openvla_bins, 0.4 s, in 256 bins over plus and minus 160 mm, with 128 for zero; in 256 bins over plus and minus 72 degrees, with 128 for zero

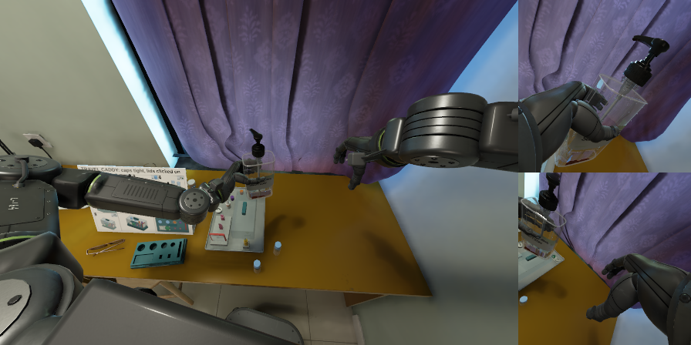R 191 -2 410, 0 66 75, -5 -75 66, 62, tips 12 2 104, 20 77 105, 6 76 105, -9 34 56, -18 33 50. L 3 -1 530, 95 2 30, 18 77 -61, 43, tips 13 -14 105, 17 -71 107, 3 -69 106, -11 -69 102, -23 -70 92. Base. Head 14 49. Camera 1530, 0 -66 -75

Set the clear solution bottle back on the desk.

129 128 128 128 128 128 198 128 128 128 128 128 128 128 128 128 128 128 128 128 128 128 129 128 128 128 128 128 91 128 128 128 128 128 128 128 128 128 128 128 128 128 128 128 127 127 109 128 128
